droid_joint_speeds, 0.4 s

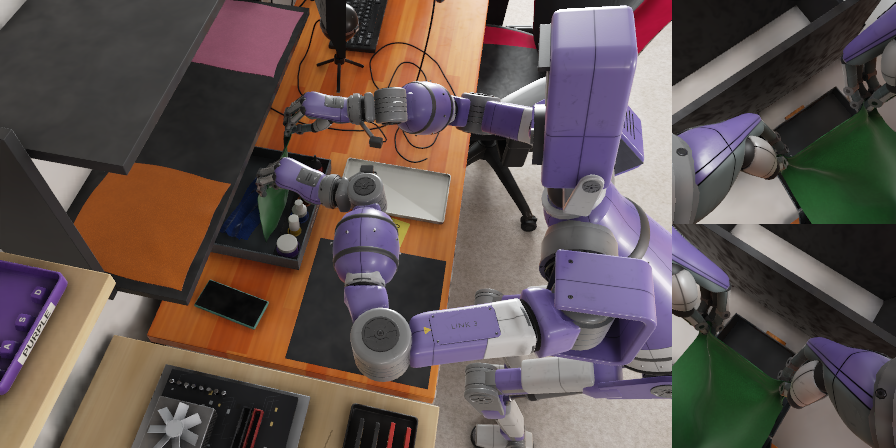R joints 78 41 -31 115 -164 55 -140, 670 -172 193, 67 11 -73, 72 11 68, 0, tips 16 52 119, 23 55 125, 4 52 124, -13 49 122. L joints 120 26 -87 106 5 -74 86, 672 -16 194, 68 -8 -73, -73 9 -68, 0, tips 14 -55 120, 22 -59 125, 4 -57 124, -12 -52 119. Torso joints 258. Base. Camera 363 683 1128, 14 -56 -82, -97 -23 -1

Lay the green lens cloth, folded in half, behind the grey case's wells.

[0.08, -0.09, -0.07, -0.27, 0.02, -0.12, -0.07, 1.00, 0.000, 0.000, 0.000, 0.000, 0.000, 0.000, 0.000, 0.000, 0.000, 0.000, 0.000, 0.000, 0.00, -0.06, -0.05, -0.26, 0.02, 0.21, 0.01, 1.00, 0.000, 0.000, 0.000, 0.000, 0.000, 0.000, 0.000, 0.000, 0.000, 0.000, 0.000, 0.000, 0.000, 0.000, 0.000, 0.000]
